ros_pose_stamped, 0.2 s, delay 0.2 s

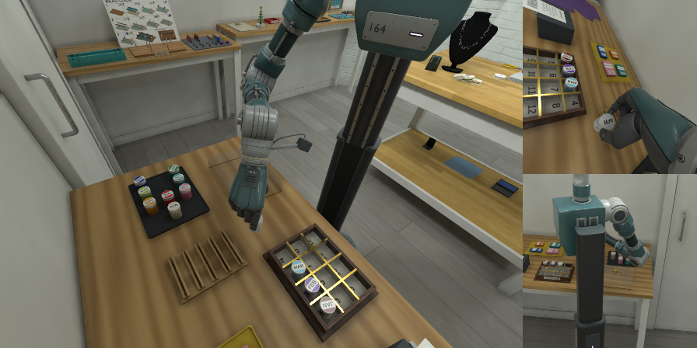R 449 -93 112, -1 1 -100, 92 40 -1, 17, tips 15 24 124, 15 67 125, 6 45 63, -10 43 56, -22 42 51. Base. Camera 735 96 586, -61 -38 -69, -56 83 4
pose: {position: {x: 0.4485, y: -0.0926, z: 0.1124}, orientation: {x: -0.548, y: -0.836, z: -0.001, w: 0.006}}
gripper: {position: 0.0169}
thumb: {thumb_x: 0.0150, thumb_y: 0.0240, thumb_z: 0.1241}
index: {index_x: 0.0150, index_y: 0.0666, index_z: 0.1252}
middle: {middle_x: 0.0063, middle_y: 0.0452, middle_z: 0.0626}
ring: {ring_x: -0.0100, ring_y: 0.0433, ring_z: 0.0556}
little: {little_x: -0.0218, little_y: 0.0416, little_z: 0.0512}
base: {forward: 0.0000, left: 0.0000, turn_left: 0.000}

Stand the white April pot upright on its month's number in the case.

pose: {position: {x: 0.4467, y: -0.0087, z: 0.1054}, orientation: {x: -0.548, y: -0.836, z: -0.002, w: 0.007}}
gripper: {position: 0.0018}
thumb: {thumb_x: 0.0162, thumb_y: 0.0356, thumb_z: 0.1212}
index: {index_x: 0.0170, index_y: 0.0550, index_z: 0.1222}
middle: {middle_x: 0.0063, middle_y: 0.0445, middle_z: 0.0632}
ring: {ring_x: -0.0103, ring_y: 0.0428, ring_z: 0.0557}
little: {little_x: -0.0213, little_y: 0.0411, little_z: 0.0518}
